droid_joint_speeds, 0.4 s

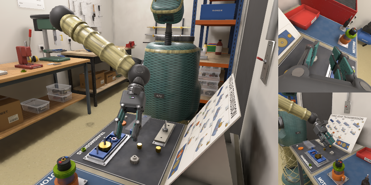R joints 130 25 58 124 59 60 103, 719 35 104, 75 11 -65, 15 -99 0, 44. Torso joints 485. Camera 1208 270 429, -88 -35 -32, -37 93 1

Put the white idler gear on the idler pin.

[-0.13, -0.02, -0.01, -0.02, -0.22, -0.23, -0.12, 0.60, 0.001]
